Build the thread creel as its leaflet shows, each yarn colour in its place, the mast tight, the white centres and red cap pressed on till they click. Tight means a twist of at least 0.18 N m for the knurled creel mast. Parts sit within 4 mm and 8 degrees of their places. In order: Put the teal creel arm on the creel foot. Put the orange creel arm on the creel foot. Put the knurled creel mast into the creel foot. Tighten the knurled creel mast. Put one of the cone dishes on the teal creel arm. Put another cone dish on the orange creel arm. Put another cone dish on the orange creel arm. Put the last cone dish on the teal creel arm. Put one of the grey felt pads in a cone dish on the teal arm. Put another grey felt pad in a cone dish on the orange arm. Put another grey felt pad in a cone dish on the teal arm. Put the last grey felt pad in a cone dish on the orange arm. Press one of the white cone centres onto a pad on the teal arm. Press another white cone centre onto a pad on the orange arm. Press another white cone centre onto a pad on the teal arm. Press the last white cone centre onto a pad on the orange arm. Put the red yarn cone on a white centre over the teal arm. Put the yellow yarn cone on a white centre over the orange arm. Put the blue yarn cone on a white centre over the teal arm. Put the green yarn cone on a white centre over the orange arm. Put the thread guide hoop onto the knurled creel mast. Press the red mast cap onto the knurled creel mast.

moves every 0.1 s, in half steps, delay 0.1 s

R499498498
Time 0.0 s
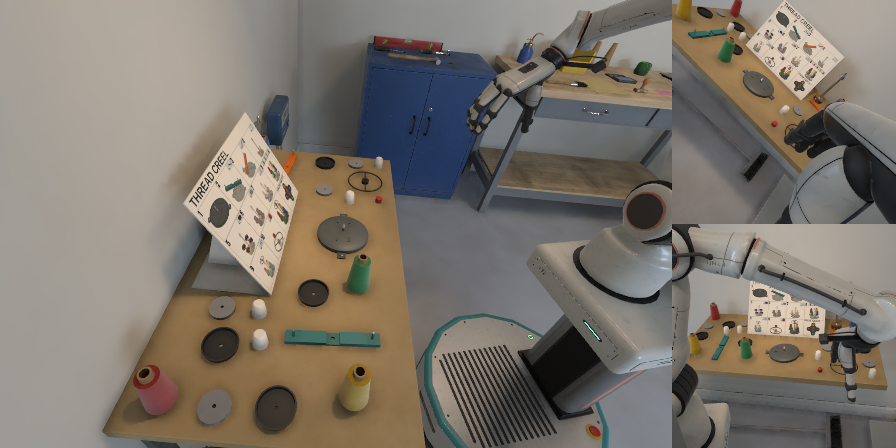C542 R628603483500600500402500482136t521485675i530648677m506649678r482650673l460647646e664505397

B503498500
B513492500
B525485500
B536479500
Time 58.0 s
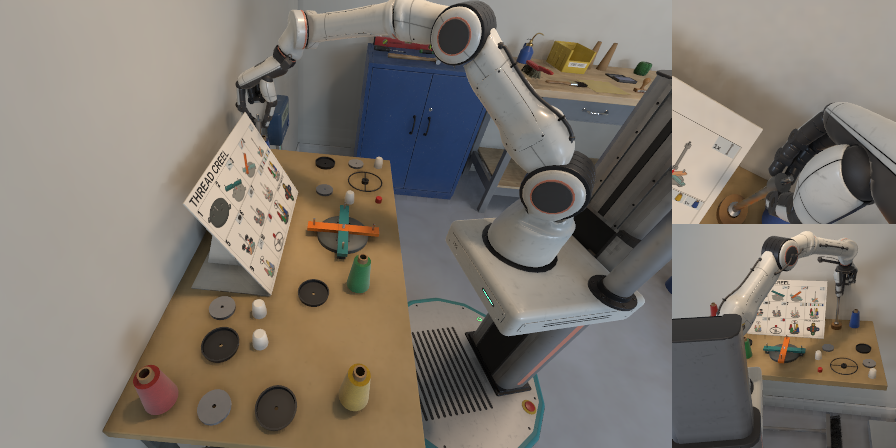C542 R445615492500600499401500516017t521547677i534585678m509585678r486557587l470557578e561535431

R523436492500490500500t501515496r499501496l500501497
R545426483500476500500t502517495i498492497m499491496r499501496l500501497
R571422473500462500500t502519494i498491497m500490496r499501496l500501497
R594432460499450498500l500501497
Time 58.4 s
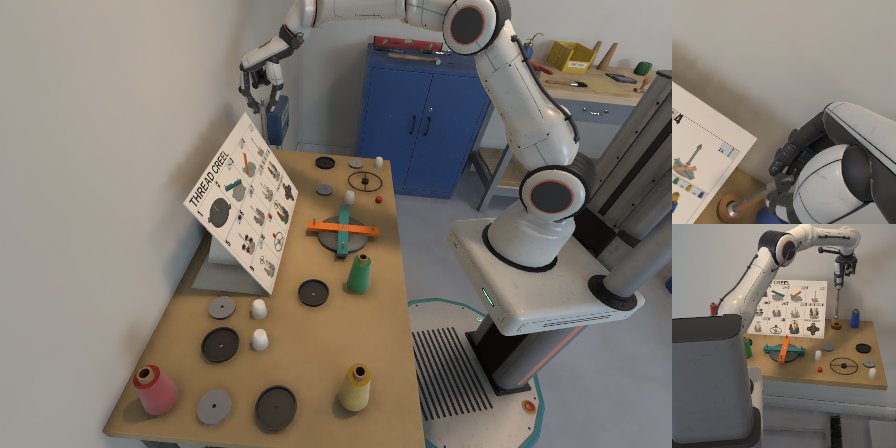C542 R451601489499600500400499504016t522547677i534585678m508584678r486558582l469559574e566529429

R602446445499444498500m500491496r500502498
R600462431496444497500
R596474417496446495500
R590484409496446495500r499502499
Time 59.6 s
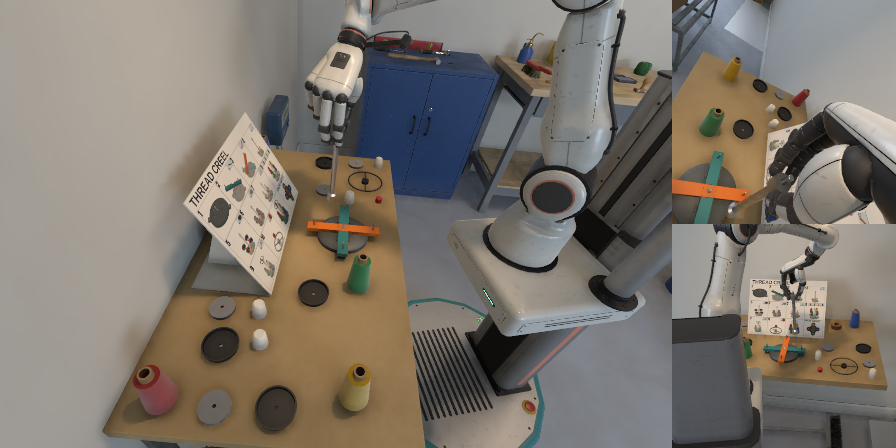C542 R506597434498600501464500407016t522547676i534585678m509584678r485561579l469560572e594506407

R541542452496470495500
R525538473497484495500
R511528486498492496500
hold
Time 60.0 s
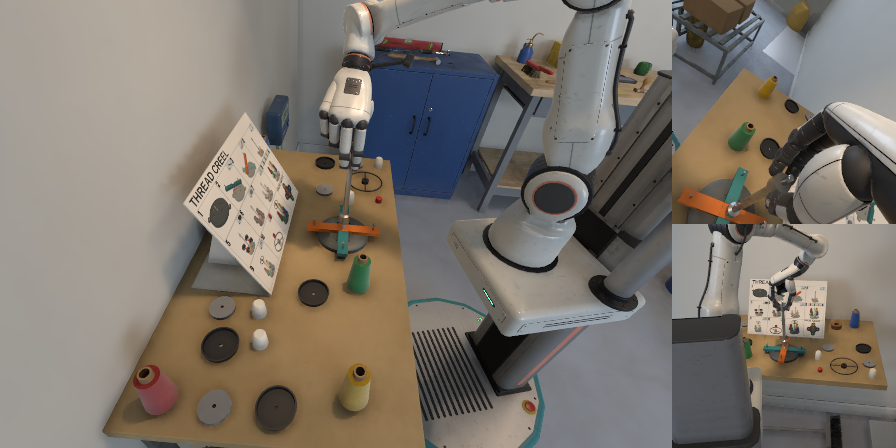C542 R513605425499600500483500401016t522547676i534585678m509584678r485561579l469560572e595505404

R502502499497500499500
hold
hold
R504504503498500501500
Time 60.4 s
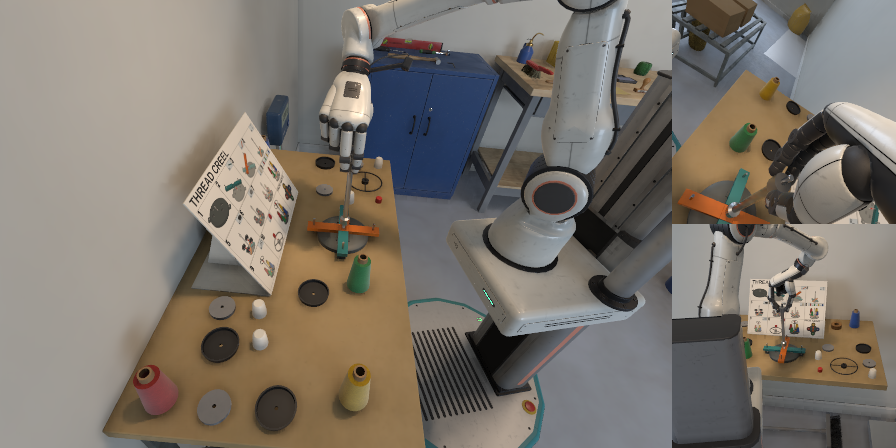C542 R513606425500600499484499401016t522547676i534585678m509584678r485561579l469560572e594506405

R504506505
R504504503499500503500
hold
hold
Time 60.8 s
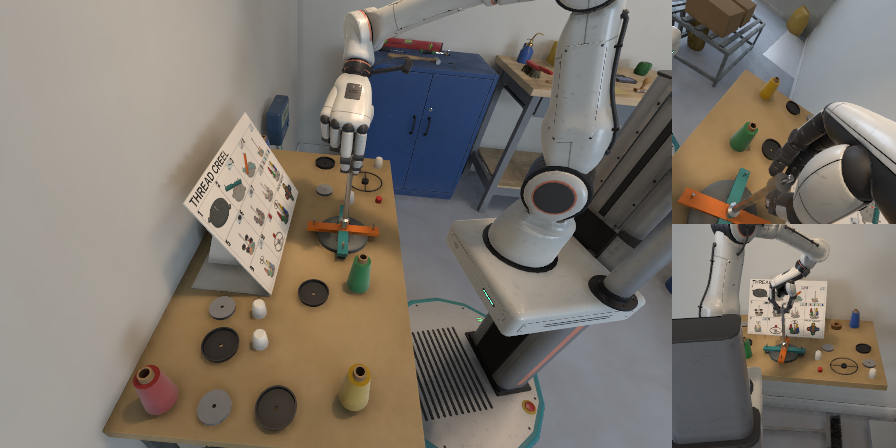C542 R514607426499600498484498401016t522547676i534585678m509584678r485561579l469560572e594506405

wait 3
R500498500
R500500500
R502504499
R502506499
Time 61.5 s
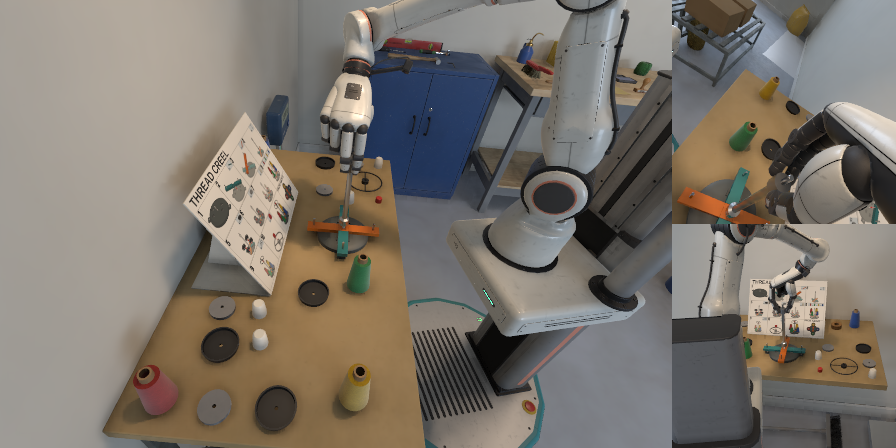C542 R514607426498600498484498401016t522547676i534585678m509584678r485561579l469560572e594506405

R502506499
R502506499
R502506499
R500504500
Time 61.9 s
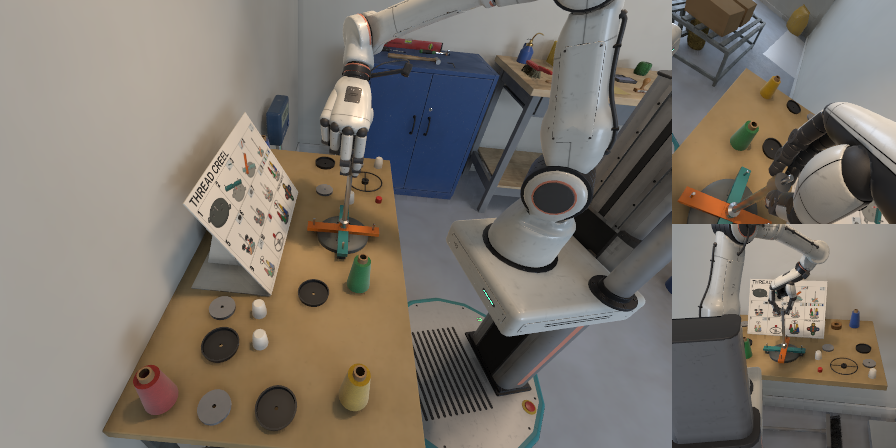C542 R514609426499600498484498401016t522547676i534585678m509584678r485561579l469560572e594506406

hold
hold
R502500499500520500500m499489495
R502500499500544500500
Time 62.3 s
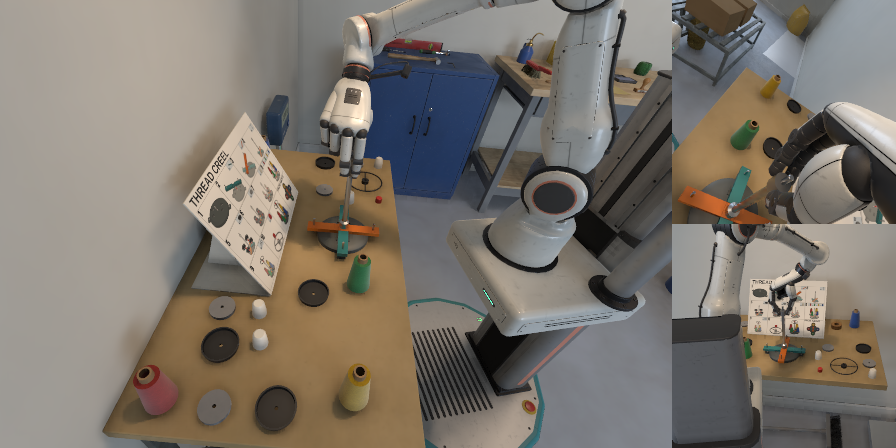C542 R514610426498600498484498401016t522547676i534585678m509584678r485561579l469560572e593506406

R504500498501566502500
R504500498501584502500t502519494
R504500498501594502500
R504500498502592504500
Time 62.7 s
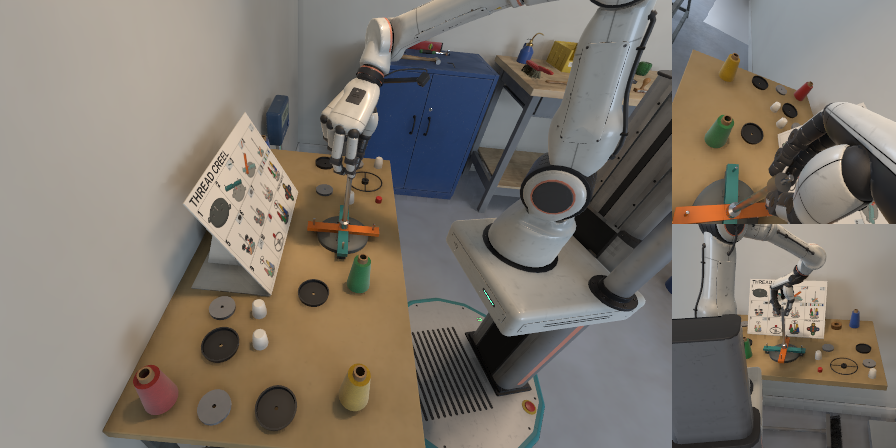C542 R514610426499600499440499420016t522547676i534585678m508584678r485561579l469560572e605503399

R504500498502582504500
R504500498502572504500
R503500496504564503500
R503500496504550503500
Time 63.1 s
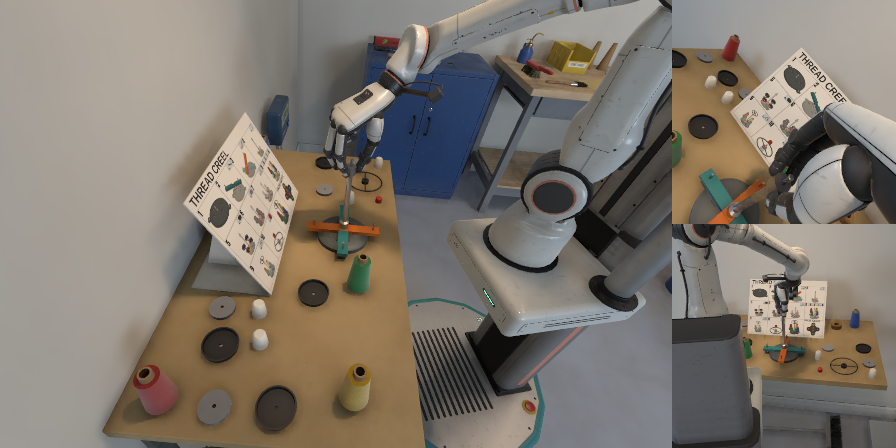C542 R514610426499600499405499470016t522547676i534585678m508584678r485561579l469560572e621501387

R502500499503538501500
R502502499503534501500
R502502499503534501500
R502500499503534501500
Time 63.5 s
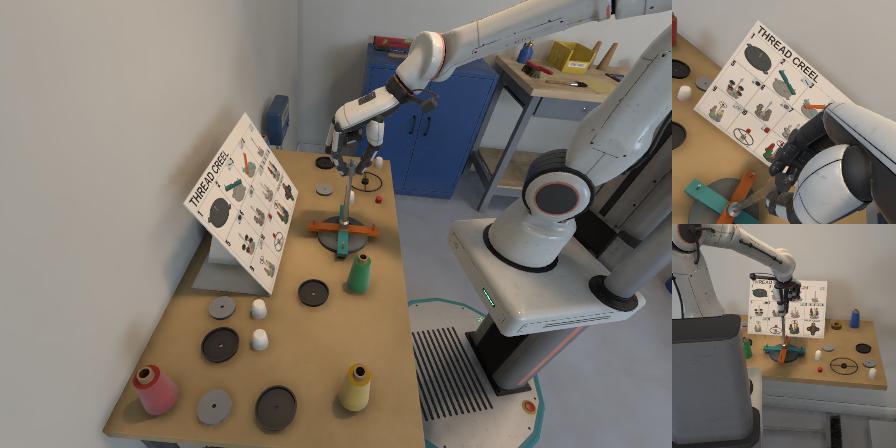C542 R514610425499600500400499500016t522547676i534585678m508584678r485561579l469560572e630502382

R501502497500532500500
R501502497500528500500
R502500499502528499500
R502502499502528499500
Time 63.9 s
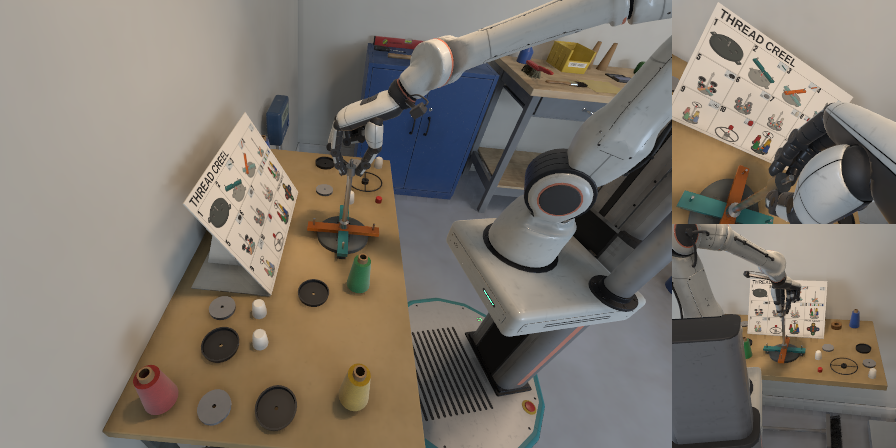C542 R514610425498600500404498527016t522547676i534585678m508584678r485561579l469560572e634503382

R501502497502528499500
R501500497502528499500
R502500499502530499500
R502502499502534499500
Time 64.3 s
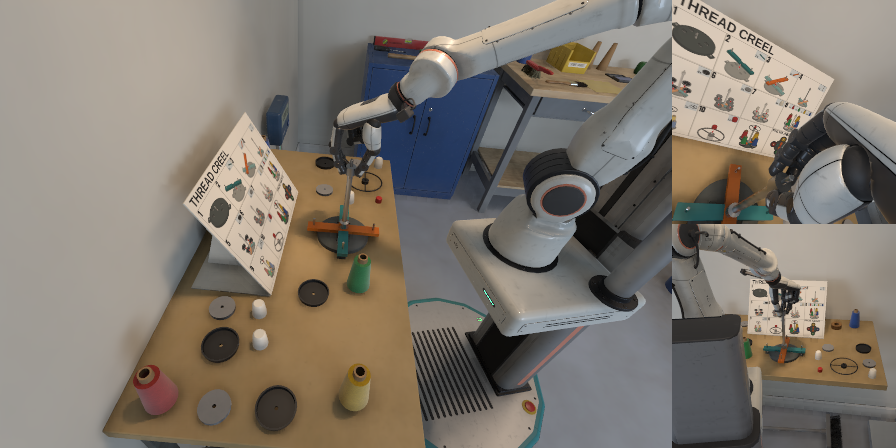C542 R514610425498600501412498548016t521547676i534585678m508584678r485561579l469560572e636503383

R500502500501538497500
R500500500501540497500
R500500500502542499500
R500500500502554499500
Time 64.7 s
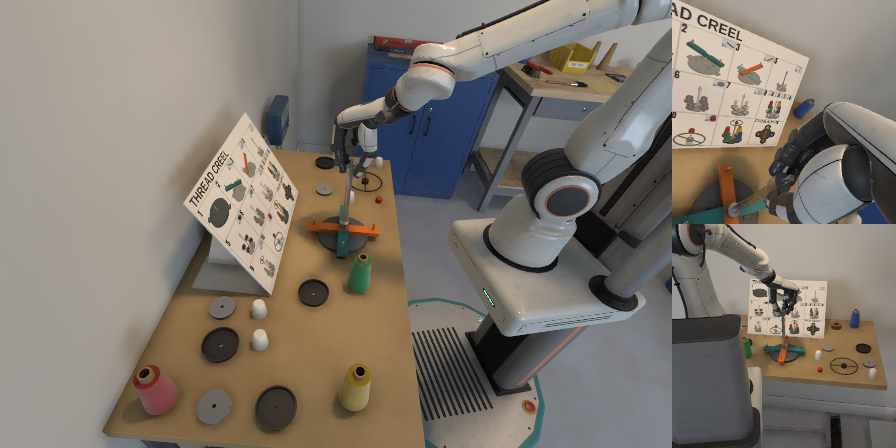C542 R514610425499600501426498567016t521547676i534585678m508584678r485561579l469560572e634503386

R499500498499574498500
R499500498499588498500
R498500501501594497500
R497500499500596496500
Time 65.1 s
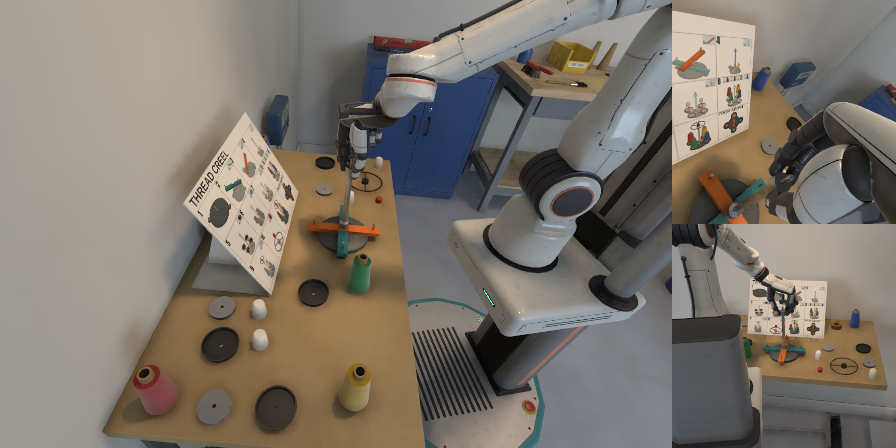C542 R514610425499600501465499594016t522547676i534585678m508584678r485561579l469560572e622501389

R497500499500594496500
R498500501498592496500
R498500501498594496500
R498500501498596496500
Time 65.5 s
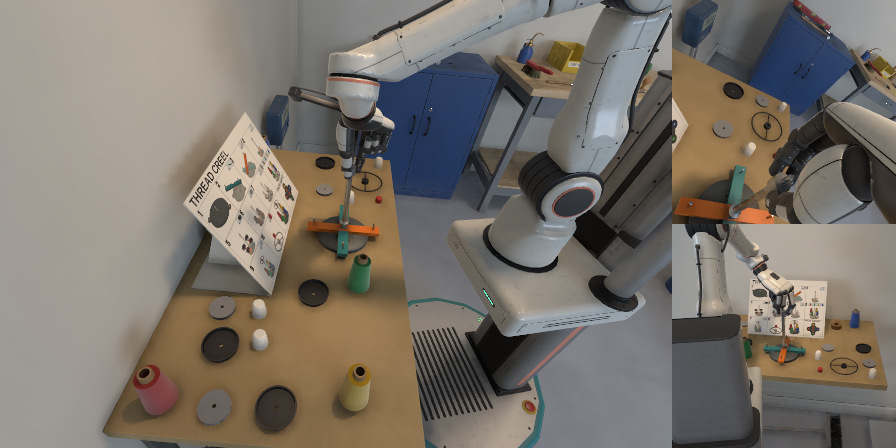C542 R514610425500600502535498594016t522547676i534585678m508584678r485561579l469560572e598503390

R500500500496594497500
R501500502497592499500
R501500502497594499500
R501500502497586499500
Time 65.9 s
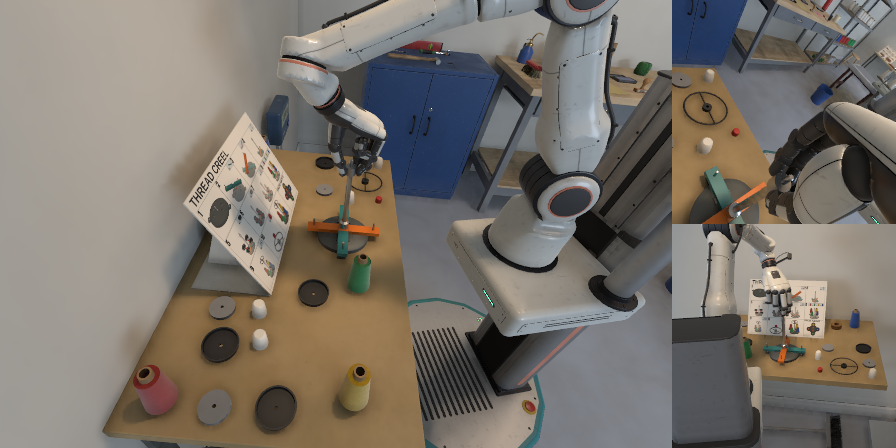C542 R513610425501600501592499540016t522547676i534585678m508584678r485561579l469560572e580509394

R501500502497568499500t501518494i498490496
R500500500497544499500
hold
R502500499498504501500
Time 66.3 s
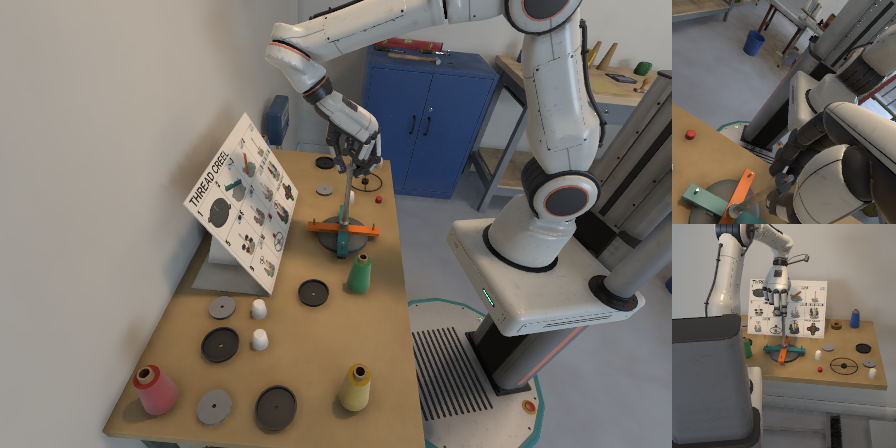C542 R513611425502600500600498492016t521547676i534585678m508584678r485561579l469560572e573513400

hold
R502498499498500501500
R502498499499498503500t501509498i499495499m500494498
R502496499502494504500t500501500i500500501m500499500
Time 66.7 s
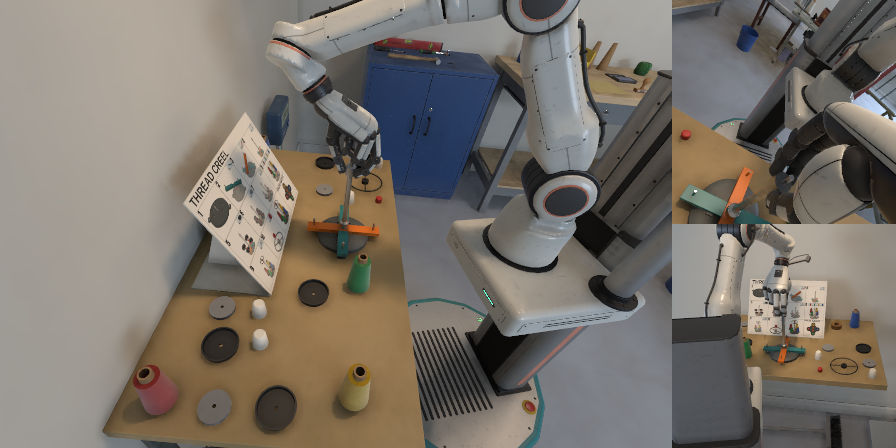C542 R513611425502600499599498488016t521547676i534585678m508584678r485561579l469560572e574513401

R502494499502490504500t500499500i500501500m500501500
R502496499501486502500t500499499i500501499m500502499
R502498499500476500500t499498499i500502499m500502499
R502498499500462500500t500498500i500502500m500502500
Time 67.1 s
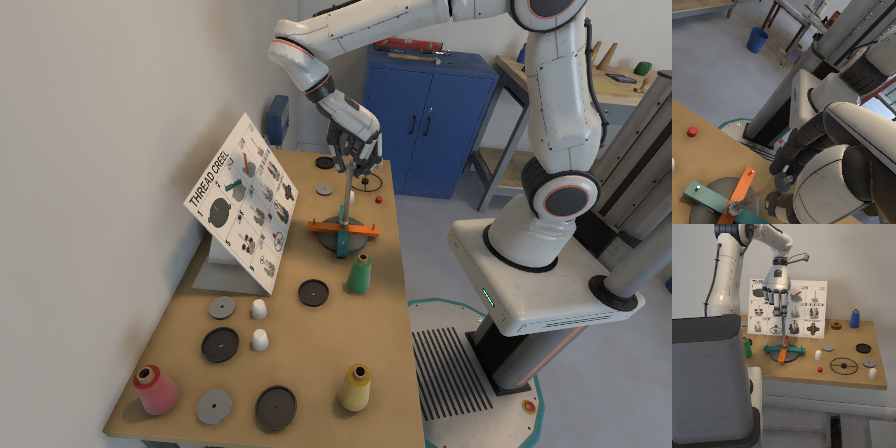C542 R513610425500600499600500493019t522545677i534587679m508586678r485561579l469560572e575512399

R502498499500442500500t500496500i500505500m500506500r500498505l501498505
R502498499500422500500i500504500m500505500l500498504
R504498498503410501500t500498500i500502500r500497509l501497508
R504496498503408501500r500499506l500499505
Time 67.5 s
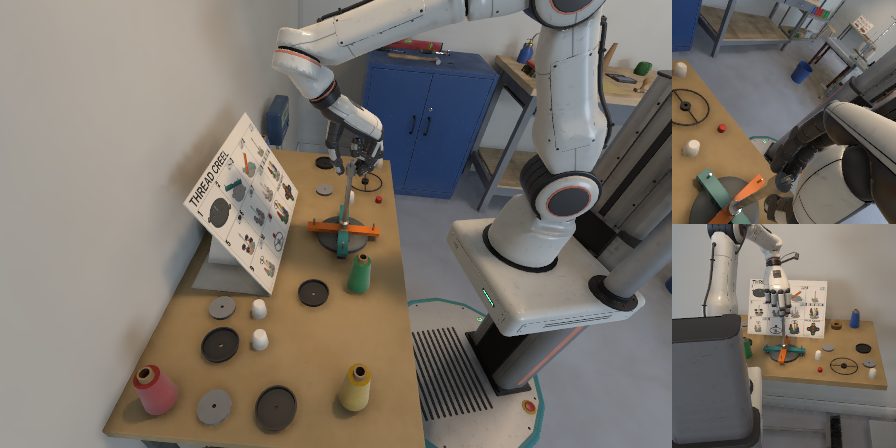C542 R513610425500600499596500529027t521542676i534591678m508590677r485560582l469558575e580509395

R504496498501408502500m501500500r500500505l500500504
R502498499501408502500r500500503l501500502
R504498498501406502500r500500503l501500502
R504496500503406501500r500500503l501500502
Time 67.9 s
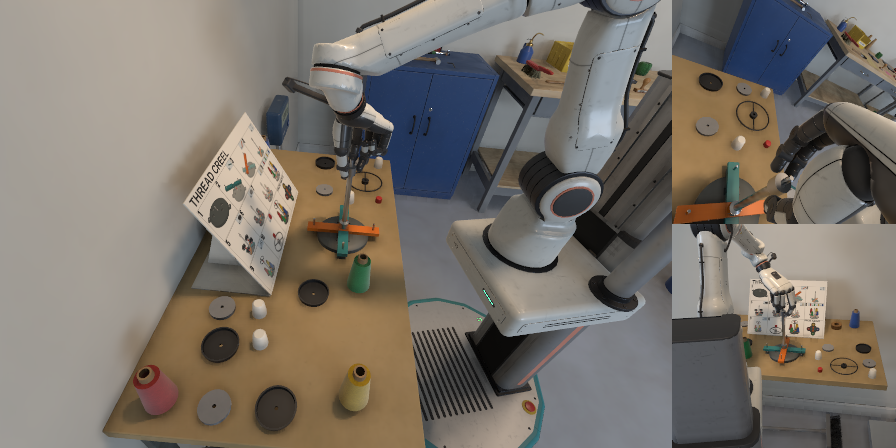C542 R513610425500600499546501589029t521541676i534592678m509592677r485558590l469557581e597503390

R504496500501406502500r500499502l500500502
R504498498501406502500
R504498500501414502500r500499501l501499501
R503498501499424503500l501499501
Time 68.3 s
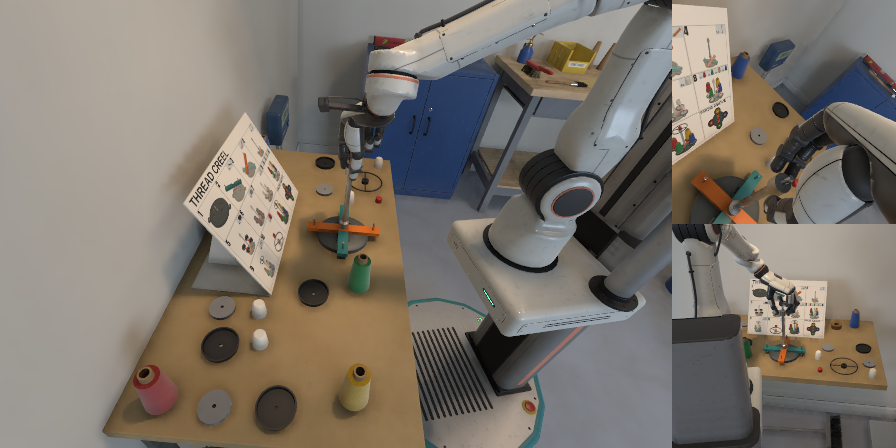C542 R514610425501600499476501597029t521541676i534592678m509592677r486557593l469556584e620501389

R503498501500430504500
R503498501500444504500
R503496501499458503500
R501498502499466503500
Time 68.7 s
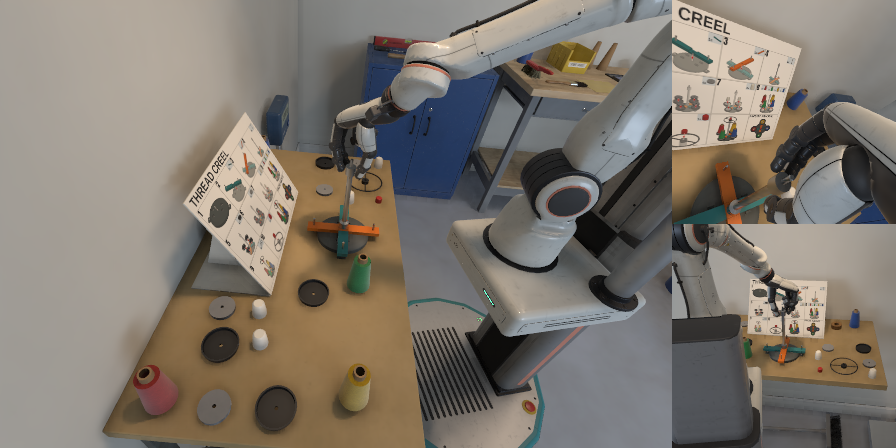C542 R514610425501600500430501572029t521541676i534592678m509592677r486557594l470555585e633503386

R501500502499468503500
R501498502499468503500
R502496504499468503500
R502498504498468501500
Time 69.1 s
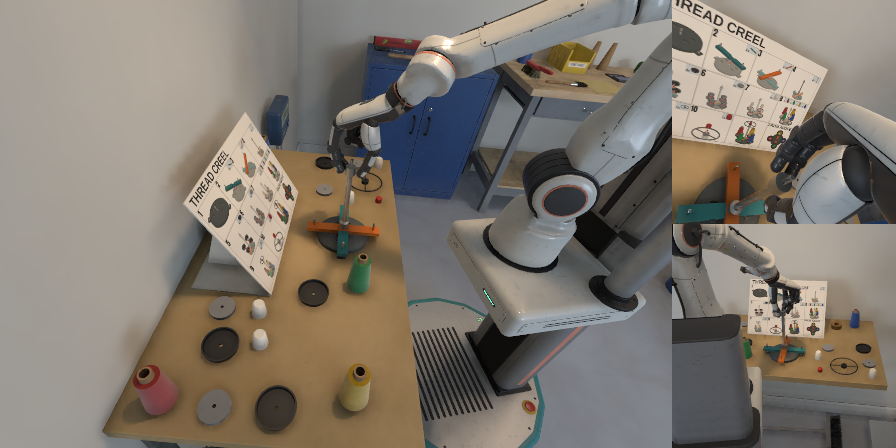C542 R514610425501600500414500551029t521541676i534592678m509592677r486557594l470555585e635503384

R501500502498468501500
R498500501498470501500
R498498501498470501500
R501498502498470501500
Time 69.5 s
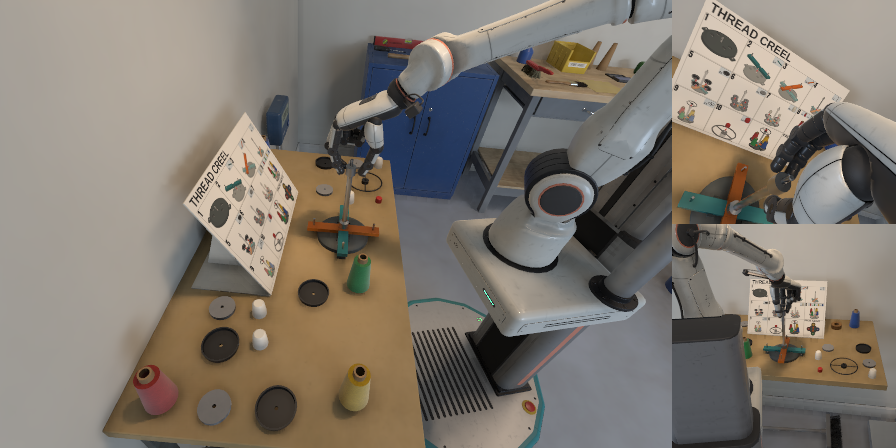C542 R514610425500600500404500528029t521541676i534592678m509592677r486557594l470555585e634503382

R501500502498468501500
R500500500498464501500
R500500500498460501500
R498498501498458501500
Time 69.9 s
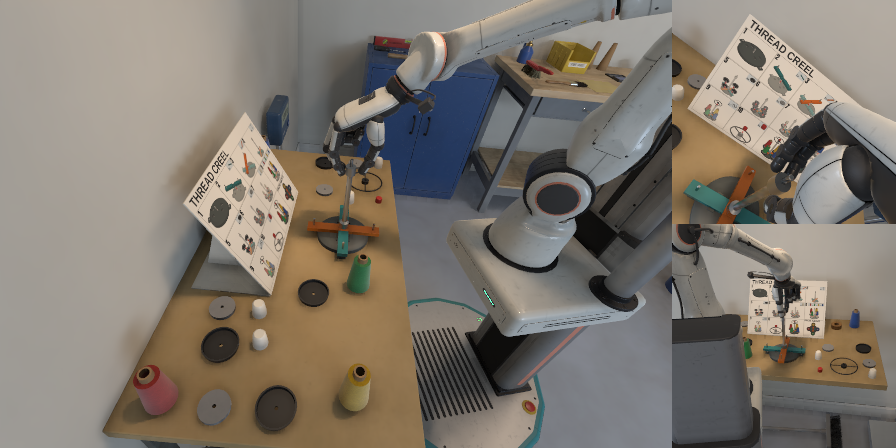C542 R514610425500600501400500503029t521541676i534592678m509592677r486557594l470555585e629502383

R498500501497454499500
R501500502497442499500
R501500502497432499500
R499500503497424499500
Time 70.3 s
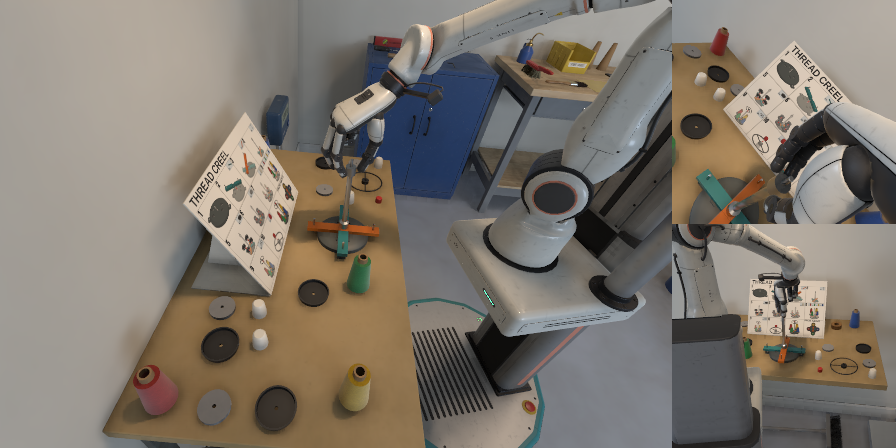C542 R514609425500600501404500472029t521541676i534592678m509592677r486557594l470555585e620501387

R499500503497414499500
R499502503498408496500
R500502500498406496500
R500502500498416496500
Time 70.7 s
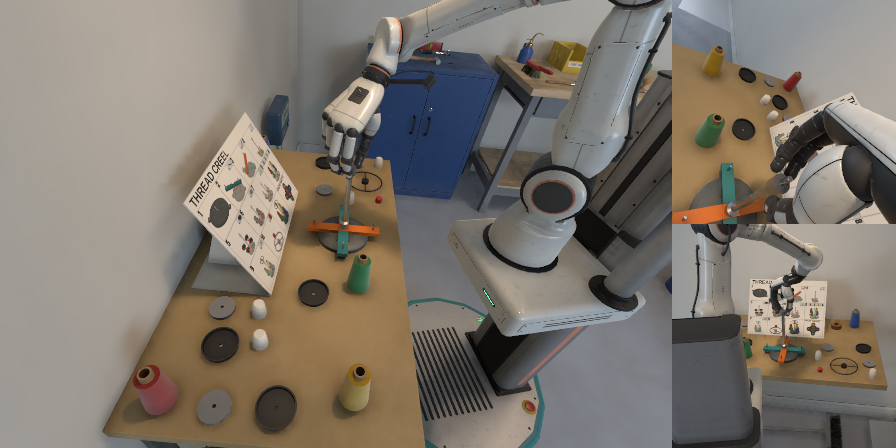C542 R514609426498600501446500416029t521541676i534592678m509592677r486557594l470555585e604503399

R500500500498434496500
R500500500497458495500
hold
R503500501500496496500
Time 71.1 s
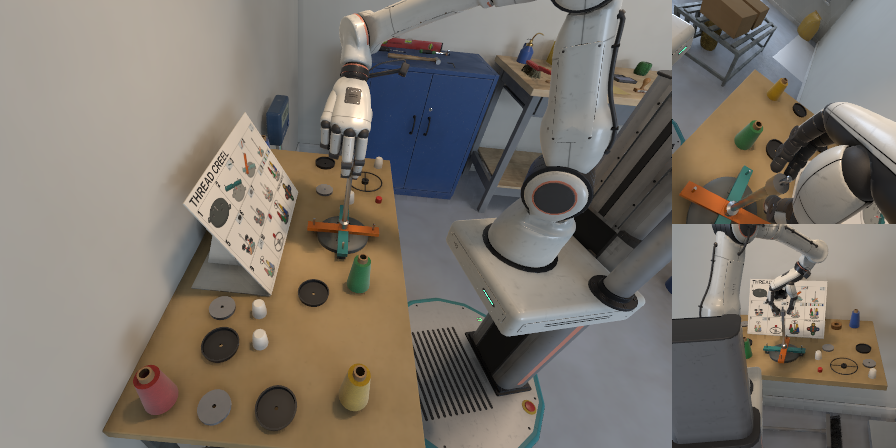C542 R513609425498600499493499400029t521541676i534592678m509592677r486557594l470555585e592506406

hold
hold
R502500499500506500500t500503500i500495500m500496500
R502500499500508500500
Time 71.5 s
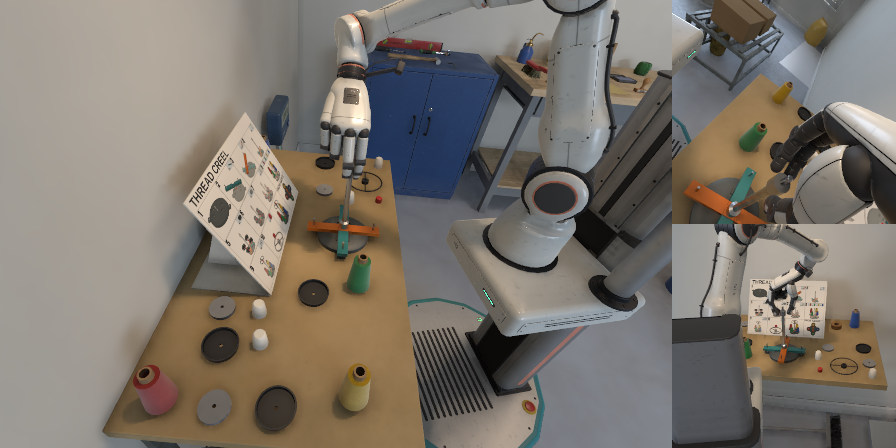C542 R514610426500600499495499400029t521541676i534592678m509592677r486557594l470555585e591507407

R503500501500510500500t500503501i500495500m500496501
R503498501500514500500t500503501i500495500m500496501
R502498499500526500500t500504500i500495500m500495500
R502498499500542500500t500506500i499500500m500499500
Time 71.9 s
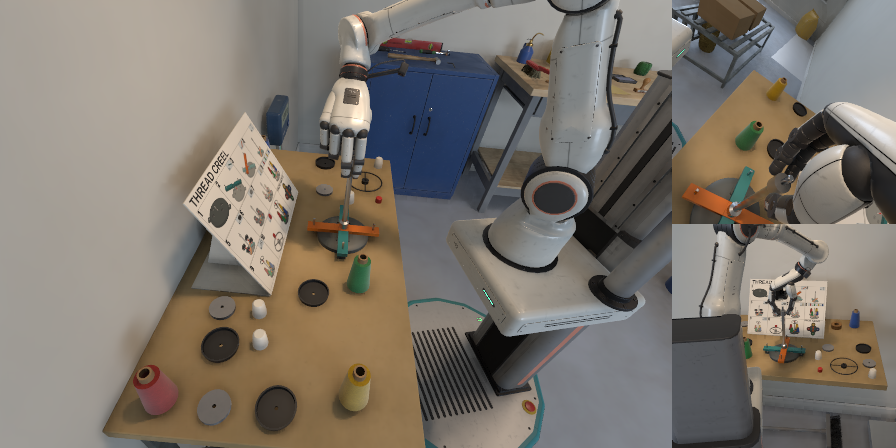C542 R514610426500600499489499401022t521544677i534587678m509588678r486557594l470555585e592506406

R504498500501564502500t500505499i499497499m499497499
R504500500501584502500t501512497i499493498m499494497r500501497l500501497
R504500498501594502500t502518494i498489496m499489495r500500496l501500496
R504498498503592501500t503520493i498488496m500489495r500500496l501501496
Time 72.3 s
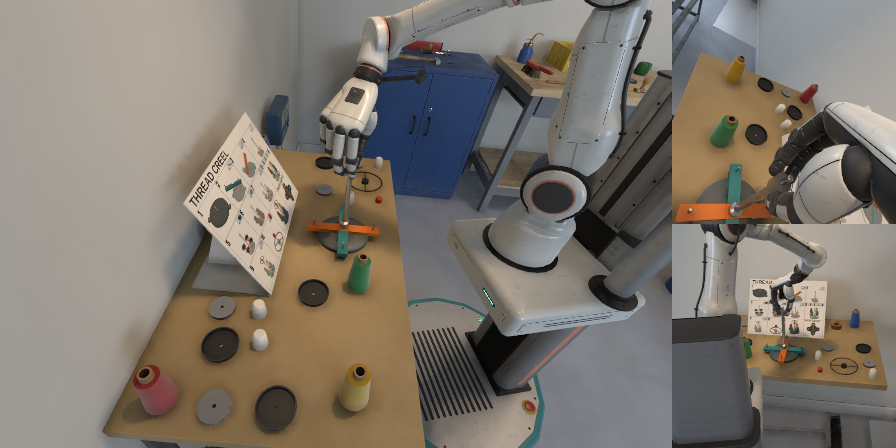C542 R514610426501600499451500413018t521547677i534585679m509587679r486557594l470555585e603503400

R504498498504584503500m500489495r500500496l501501496
R502498499504574503500m500489496r500500496
R502498499504566503500m499489496r500501496l501501497
R502498499504554503500t503520494r500501496l500501497
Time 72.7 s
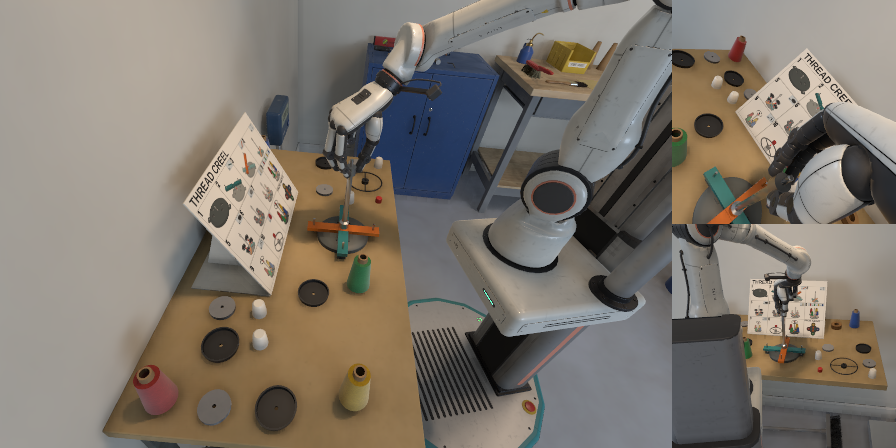C542 R514610426501600499406501467016t521548676i534584678m509586678r486557588l470557579e619501388

R504498498504542503500
R502498499503538501500r500501496l500501497
R502498499503538501500
R502498499503536501500r500501497l500501497
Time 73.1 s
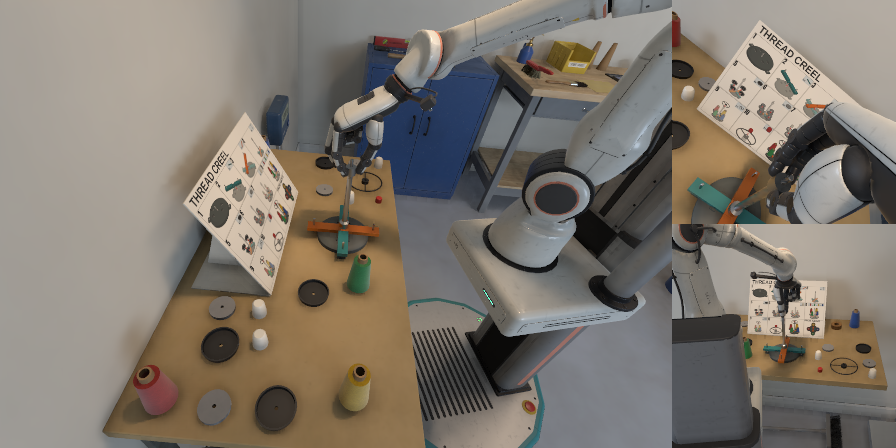C542 R514610425500600499400500503016t521548676i534584678m509585678r486558583l469558575e628502383

R502498499502534499500
R502498499502532499500r499502498
R502498499502532499500
R502498499502530499500
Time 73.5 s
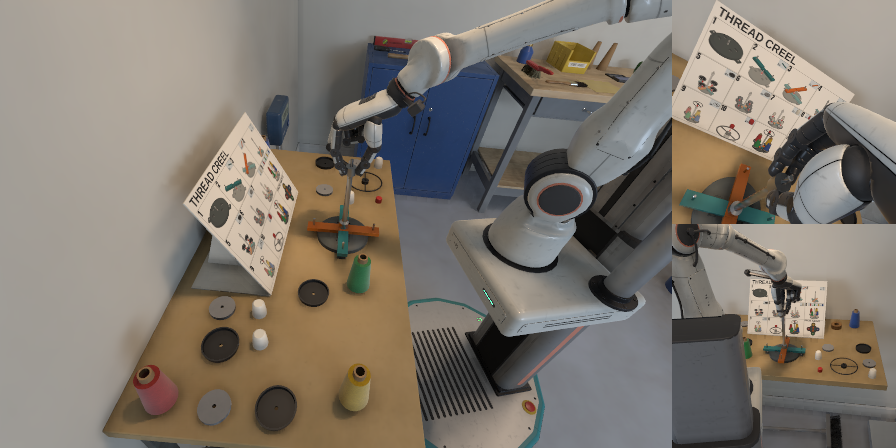C542 R514610425500600499404500529016t521548676i534584678m509585678r486559580l469559572e633503382

R502498499502530499500
R502498499502532499500
R502498499502534499500
R502498499502536499500
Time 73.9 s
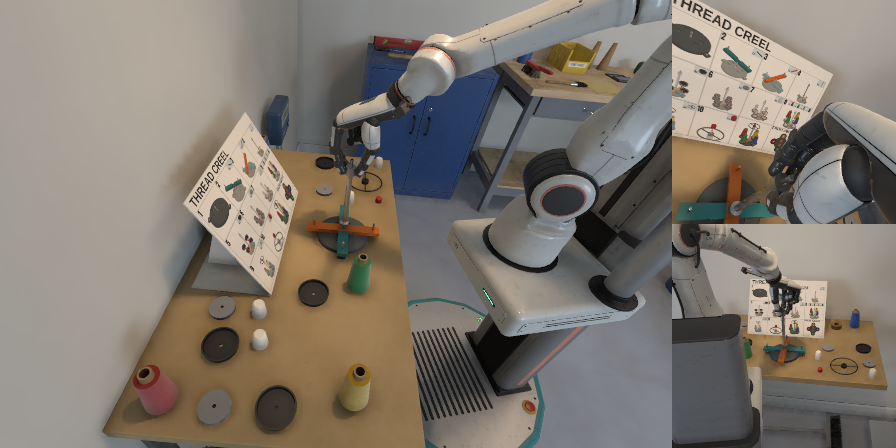C542 R514610425500600499414500551016t521548676i534584678m509585678r485560580l469559572e635503384

R503498501502538499500
R501498502502540499500
R500498500501546497500
R500498500501560497500
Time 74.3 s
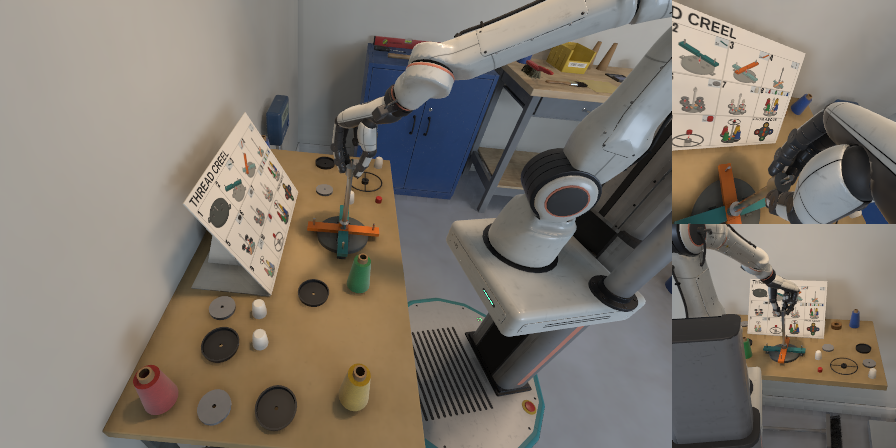C542 R514610425499600499432500573015t522548676i534584678m509585678r485560580l469559572e634503386

R500498500501574497500
R500498500499584498500
R500498500499590498500
R501498502501592497500
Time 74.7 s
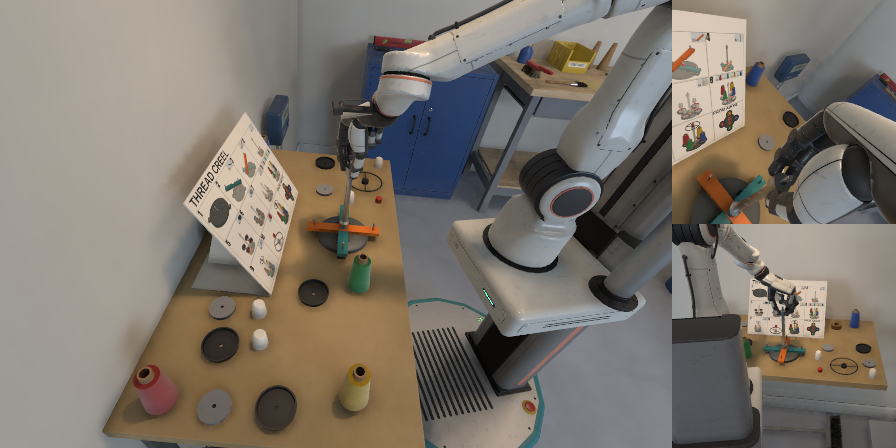C542 R514610425499600499480500598015t522548677i534584678m509585678r485560580l469559572e620501389

R498498501500594496500
R499498503498596496500
R501498502497596499500
R501498502497594499500
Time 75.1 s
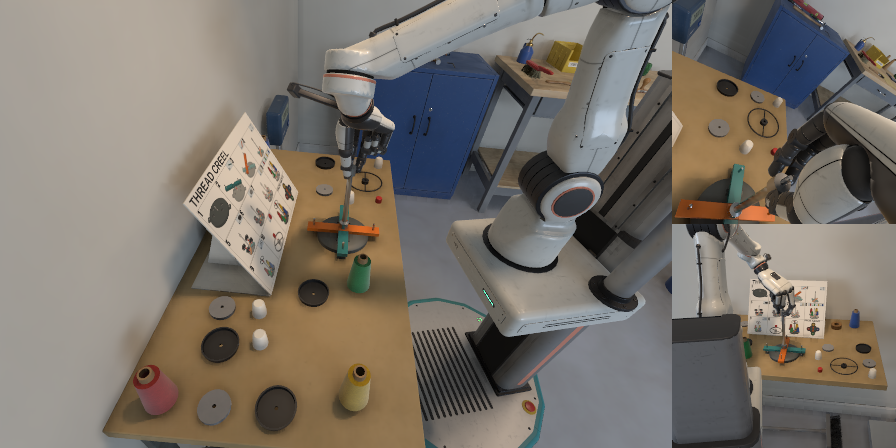C542 R514610425499600501550500587015t522547677i534584678m509584678r485560580l469559572e597504390

R501498502496594497500
R501498502497592499500
R501498502497590499500
R501498502497578499500
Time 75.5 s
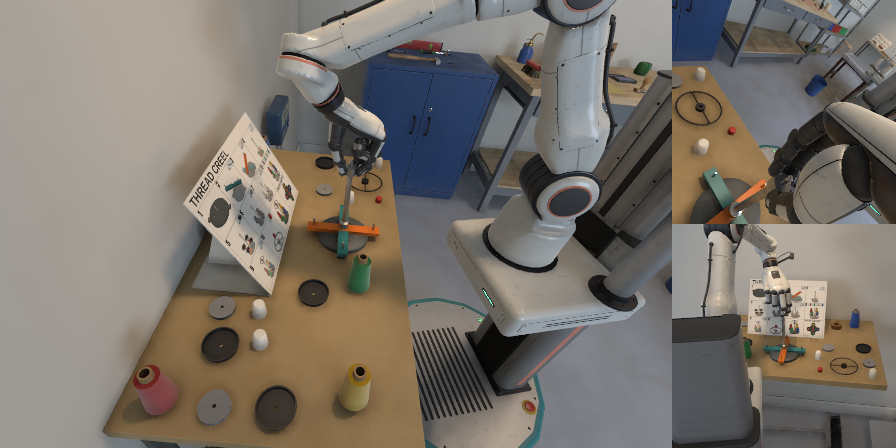C542 R513610425500600501591500541015t522547677i534584678m509585678r485560580l469559572e580509395

R501498502496558502500
R503498501496532502500
R503498501498512501500i497488496r500501499
hold
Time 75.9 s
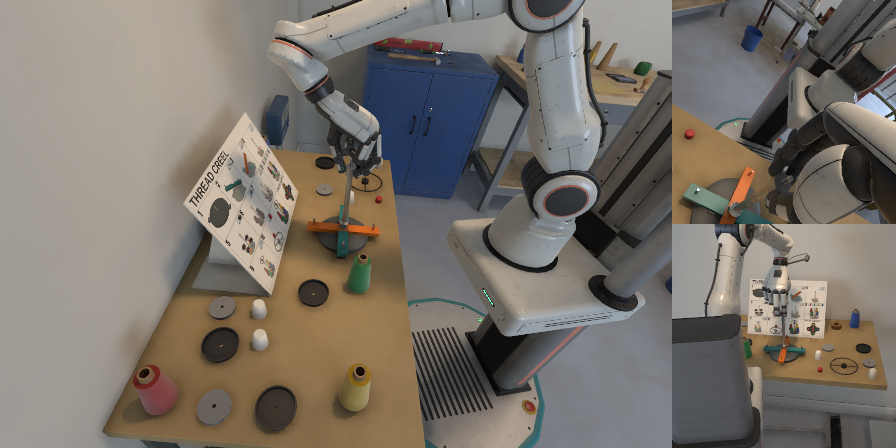C542 R513610425500600500599500488015t521547677i534584678m509584678r485560580l469559572e575513400

hold
R503496501498496501500t501516495i498490497m500493497
R502496499498492501500t500506498i499496499m500497499
R502496499498486501500t500499500i500501500m500501500
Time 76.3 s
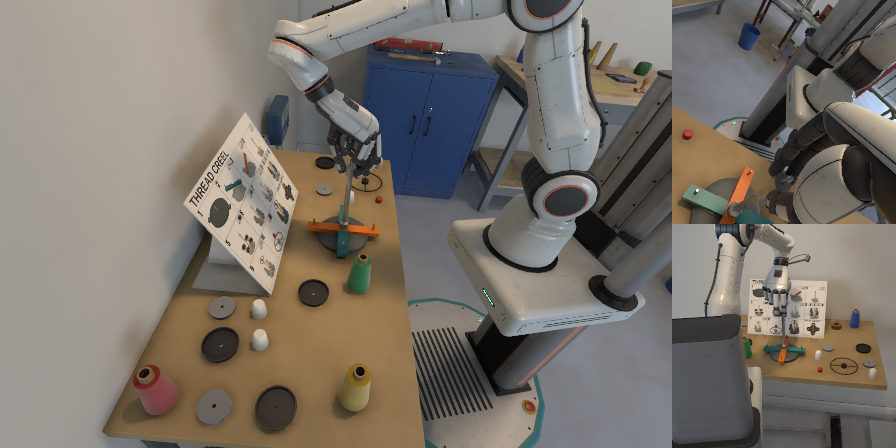C542 R513610425500600500599500488016t521547677i534584678m508585678r486561579l469559572e575513400

R502496499501480502500t500499500i500501500
R502498499501468502500t500499500i500502500m500502500
R504498498500454500500t500498500i500502500m500502500
R503498501500432500500t500495500i500505500m500505500r500499501l500499501
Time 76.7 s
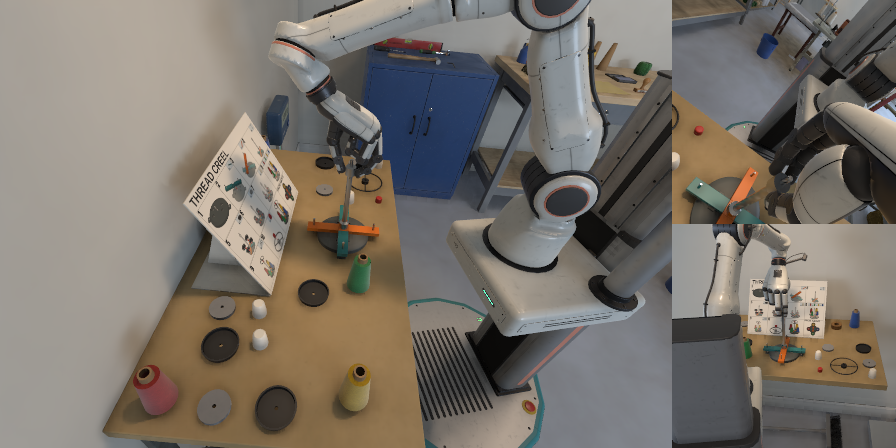C542 R513610425499600499600501505020t522545677i534587679m508586678r486561579l469559572e577511398

R502498499502414499500t500495500m500505500r500498506l501498505
R503498496503408501500t500498500r500498505l500498504
R504498498501408502500r500498509l501498508
R504498498501406502500l500499505
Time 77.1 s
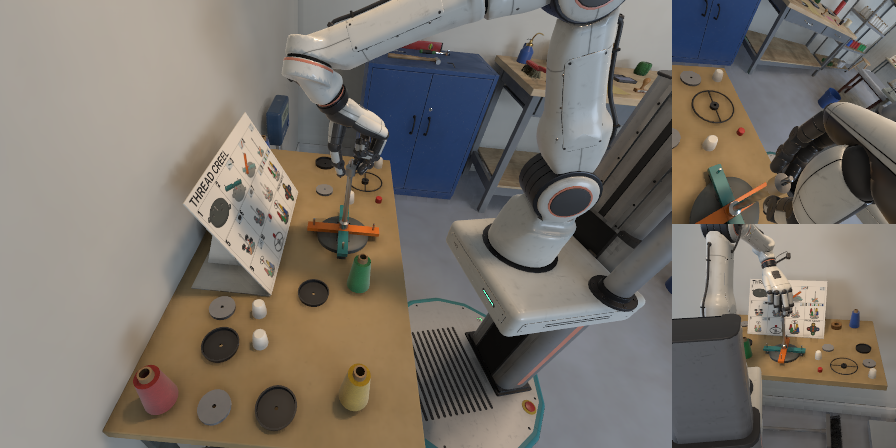C542 R513610425500600499580501560030t522540677i534591679m508592678r486558584l469557576e586507392

R504496498503406501500r500499506l501500504
R504496498503408501500r500500503l501500502
R503498501501406502500r500500503l501499503
R504498500501406502500l500500502
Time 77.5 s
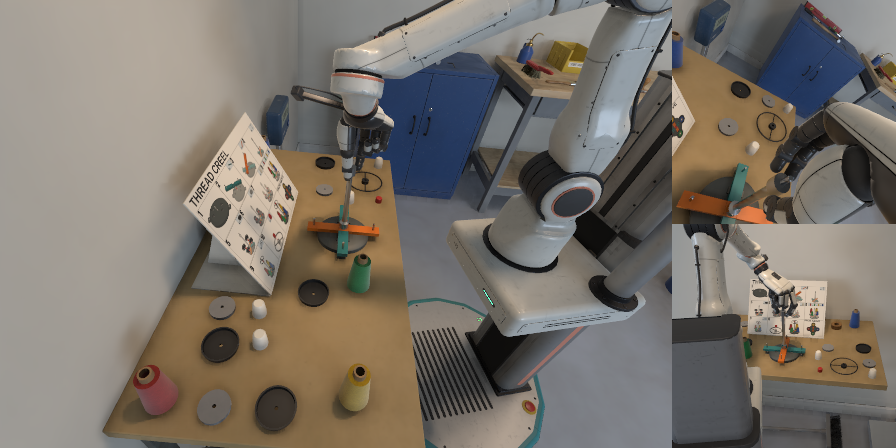C542 R514610425501600499521501598029t522541677i534592679m508592679r486557592l469556582e606502390

R504498500501410502500l500500502
R504498500500418504500i500500499
R503498501500426504500
R503498501499436503500
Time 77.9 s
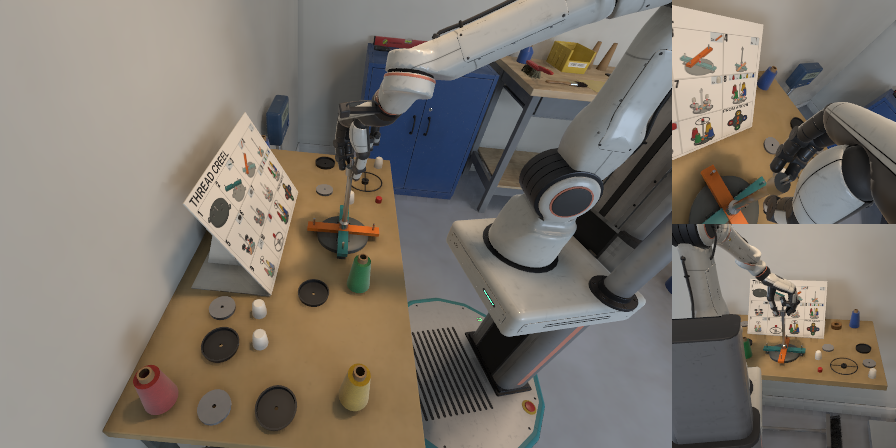C542 R514610425501600499454501589029t522541677i534591678m508592679r486557594l469556584e627502389

R503498501499450503500
R501498502499464503500
R501498502499468503500
R501498502499468503500
